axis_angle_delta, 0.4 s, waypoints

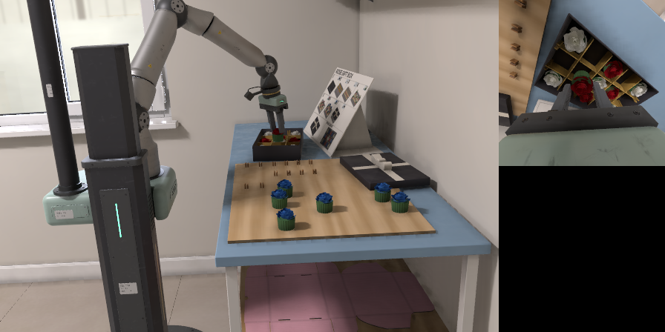R 395 -435 99, 8 -13 -99, 85 53 0, 42. Camera -1297 -344 475, 96 1 -29, -1 -100 -6

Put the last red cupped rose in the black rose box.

position: 0.0 0.0 -4.3; gripper: 4.0
